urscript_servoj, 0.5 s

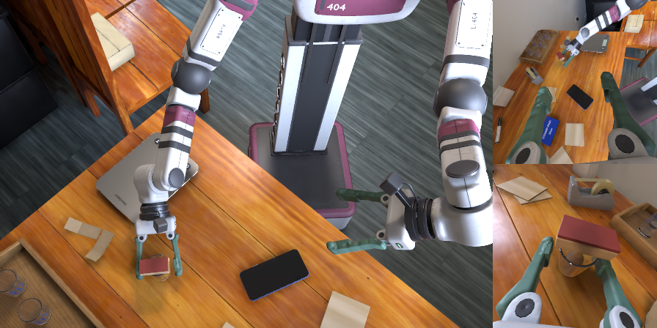R joints 10 30 62 70 -19 135, 533 -440 794, 88 4 -47, 5 -100 1, 70. L joints 69 -2 56 66 -102 118, 539 -85 1093, -23 -78 -58, -96 29 0, 84. Torso joints 812. Camera 810 -270 1841, -46 3 -89, 5 100 1
servoj([0.1781, 0.5187, 1.0895, 1.2213, -0.3265, 2.3614]) # right
rq_move(77) # right
servoj([1.1981, -0.0340, 0.9717, 1.1601, -1.7732, 2.0608]) # left
rq_move(41) # left
set_torso([0.812])

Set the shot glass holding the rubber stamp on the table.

servoj([0.0893, 0.5303, 1.2257, 1.0924, -0.3339, 2.5175]) # right
rq_move(65) # right
servoj([1.1949, -0.0350, 0.9801, 1.1592, -1.7755, 2.0653]) # left
